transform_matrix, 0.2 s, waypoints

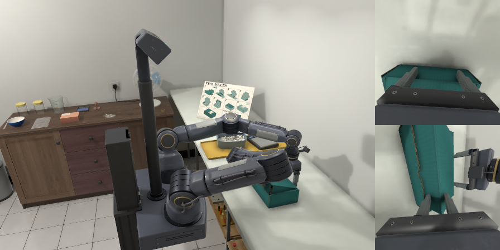R 481 -56 116, 70 0 -71, 71 0 70, 34. L 630 -8 67, 0 0 -100, 0 -100 0, 100. Base. Camera -96 -1046 935, 19 88 -43, 97 -23 -4
right matrix: -0.002 0.713 0.701 0.481 1.000 -0.001 0.004 -0.056 0.004 0.701 -0.713 0.116; gripper: 0.034
left matrix: 1.000 0.003 0.003 0.630 0.003 -1.000 -0.004 -0.008 0.003 0.004 -1.000 0.067; gripper: 0.100
base: 0.000 0.000 0.000

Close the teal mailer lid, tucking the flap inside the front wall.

right matrix: 0.008 0.763 0.646 0.481 1.000 -0.009 -0.002 -0.057 0.004 0.646 -0.763 0.111
left matrix: 1.000 0.000 0.000 0.629 0.000 -1.000 -0.003 -0.008 0.000 0.003 -1.000 0.067
